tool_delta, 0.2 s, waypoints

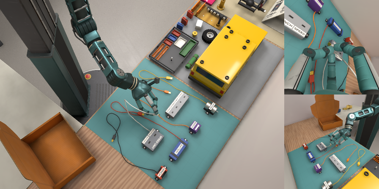R 57 1160 411, 55 47 -69, -60 -36 -72, 4, tips 0 -2 149, 12 7 151, -13 7 151. Base. Camera 2056, 0 92 39, 100 0 0

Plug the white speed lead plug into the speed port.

R509482505508503462496t500500500i491495496m507496496
